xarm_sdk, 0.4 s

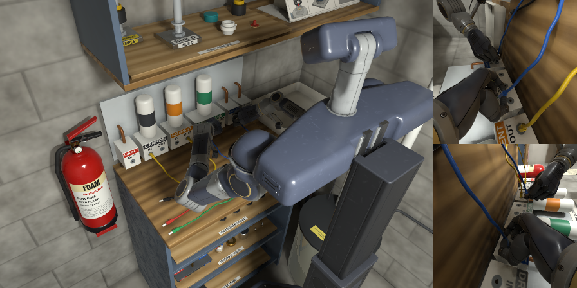R 673 -227 68, 73 3 -68, -4 100 0, 2, tips 18 34 106, 18 57 108, 6 44 70, -10 40 63, -21 39 57. L 654 -37 97, 73 1 -68, -1 100 0, 1, tips 13 -35 106, 18 -57 108, 6 -45 62, -10 -44 56, -22 -42 51. Base. Camera -330 622 1040, 62 -45 -65, -58 -82 1
right.set_servo_cartesian([672.8, -226.9, 67.9, 179.8, 47.0, -178.0])
right.set_gripper_position(15)
right.move_thumb(17.6, 34.0, 106.4)
right.move_index(18.4, 57.5, 107.9)
right.move_middle(6.4, 43.8, 70.2)
right.move_ring(-9.8, 39.8, 62.5)
right.move_little(-20.7, 38.9, 56.8)
left.set_servo_cartesian([654.2, -37.4, 96.6, -179.7, 46.9, -179.1])
left.set_gripper_position(11)
left.move_thumb(12.7, -34.8, 105.8)
left.move_index(18.5, -56.9, 108.5)
left.move_middle(6.5, -45.2, 62.4)
left.move_ring(-10.2, -43.6, 55.8)
left.move_little(-22.3, -41.7, 50.8)
base.move(0.0, 0.0, 0.0)

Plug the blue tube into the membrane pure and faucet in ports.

right.set_servo_cartesian([683.2, -226.1, 69.7, 179.8, 47.0, -178.0])
right.set_gripper_position(1)
right.move_thumb(19.5, 53.9, 94.3)
right.move_index(22.3, 38.5, 94.9)
right.move_middle(6.4, 43.8, 66.1)
right.move_ring(-9.8, 39.8, 58.5)
right.move_little(-20.7, 39.4, 53.7)
left.set_servo_cartesian([653.4, -37.6, 97.1, -179.7, 46.9, -179.1])
left.set_gripper_position(5)
left.move_thumb(14.5, -44.8, 101.8)
left.move_index(21.5, -44.2, 100.4)
left.move_middle(6.5, -45.1, 62.5)
left.move_ring(-10.6, -43.2, 55.3)
left.move_little(-22.0, -41.7, 50.9)
base.move(-0.1, 0.0, 0.0)
